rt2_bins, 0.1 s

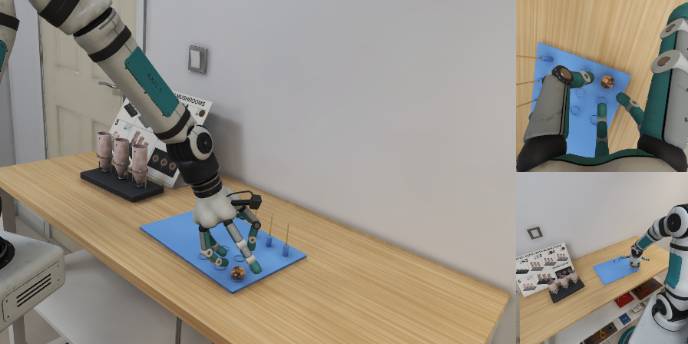R 392 -344 893, 19 -38 -90, -39 82 -43, 50, tips 0 -33 147, 111 -36 131, 20 27 146, -19 27 147, -112 -36 130. Base. Camera -403 -588 1372, 91 24 -34, 30 -95 11

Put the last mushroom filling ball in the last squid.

0 127 127 126 128 128 127 175 128 128 128 128 128 128 128 128 128 128 128 128 128 128 128 128 128 128
